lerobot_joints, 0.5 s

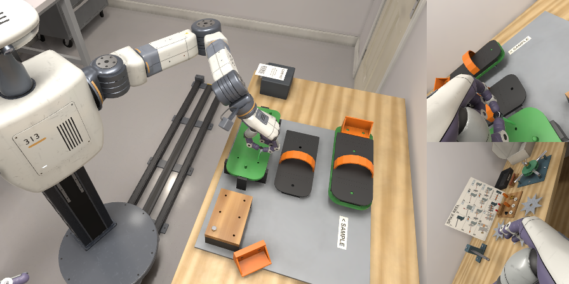R joints 25 69 7 142 -122 72 -43, 484 -255 328, 64 74 -20, 69 -67 -29, 96, tips 15 -12 123, 21 106 124, 4 106 125, -13 107 122, -28 104 102. L joints 86 81 -77 122 -119 82 -115, 495 394 144, 0 0 -100, -91 -41 0, 2, tips 17 -34 106, 18 -57 108, 6 -44 64, -10 -42 58, -22 -41 52. Torso joints 642. Base. Camera 788 -139 880, -43 48 -76, 75 66 -1
{"right_j1.pos": 25.2, "right_j2.pos": 69.2, "right_j3.pos": 7.3, "right_j4.pos": 141.7, "right_j5.pos": -122.2, "right_j6.pos": 71.6, "right_j7.pos": -43.3, "right_grip.pos": 100, "right_thumb_x.pos": 14.9, "right_thumb_y.pos": -12.0, "right_thumb_z.pos": 123.1, "right_index_x.pos": 21.1, "right_index_y.pos": 105.6, "right_index_z.pos": 124.2, "right_middle_x.pos": 3.9, "right_middle_y.pos": 106.3, "right_middle_z.pos": 125.3, "right_ring_x.pos": -12.6, "right_ring_y.pos": 106.7, "right_ring_z.pos": 121.6, "right_little_x.pos": -28.2, "right_little_y.pos": 104.4, "right_little_z.pos": 102.2, "left_j1.pos": 85.9, "left_j2.pos": 81.0, "left_j3.pos": -76.7, "left_j4.pos": 121.8, "left_j5.pos": -119.0, "left_j6.pos": 82.1, "left_j7.pos": -115.2, "left_grip.pos": 2, "left_thumb_x.pos": 17.4, "left_thumb_y.pos": -34.0, "left_thumb_z.pos": 106.2, "left_index_x.pos": 18.4, "left_index_y.pos": -57.1, "left_index_z.pos": 108.0, "left_middle_x.pos": 6.4, "left_middle_y.pos": -44.2, "left_middle_z.pos": 64.2, "left_ring_x.pos": -10.4, "left_ring_y.pos": -41.6, "left_ring_z.pos": 57.7, "left_little_x.pos": -21.7, "left_little_y.pos": -41.4, "left_little_z.pos": 52.1, "t1.pos": 642.0, "forward.pos": 0.0, "left.pos": 0.0, "turn_left.pos": 0.0}

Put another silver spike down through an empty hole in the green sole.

{"right_j1.pos": 25.2, "right_j2.pos": 69.3, "right_j3.pos": 7.3, "right_j4.pos": 141.8, "right_j5.pos": -122.3, "right_j6.pos": 71.6, "right_j7.pos": -43.2, "right_grip.pos": 100, "right_thumb_x.pos": 14.9, "right_thumb_y.pos": -12.0, "right_thumb_z.pos": 123.1, "right_index_x.pos": 21.1, "right_index_y.pos": 105.6, "right_index_z.pos": 124.3, "right_middle_x.pos": 3.9, "right_middle_y.pos": 106.3, "right_middle_z.pos": 125.3, "right_ring_x.pos": -12.6, "right_ring_y.pos": 106.7, "right_ring_z.pos": 121.6, "right_little_x.pos": -28.2, "right_little_y.pos": 104.3, "right_little_z.pos": 102.2, "left_j1.pos": 83.5, "left_j2.pos": 83.8, "left_j3.pos": -77.8, "left_j4.pos": 122.0, "left_j5.pos": -120.3, "left_j6.pos": 77.8, "left_j7.pos": -116.2, "left_grip.pos": 0, "left_thumb_x.pos": 17.6, "left_thumb_y.pos": -37.1, "left_thumb_z.pos": 105.0, "left_index_x.pos": 19.0, "left_index_y.pos": -53.2, "left_index_z.pos": 106.0, "left_middle_x.pos": 6.4, "left_middle_y.pos": -44.3, "left_middle_z.pos": 64.3, "left_ring_x.pos": -10.5, "left_ring_y.pos": -41.8, "left_ring_z.pos": 57.6, "left_little_x.pos": -21.3, "left_little_y.pos": -41.4, "left_little_z.pos": 52.0, "t1.pos": 642.1, "forward.pos": -0.1, "left.pos": 0.1, "turn_left.pos": 0.0}
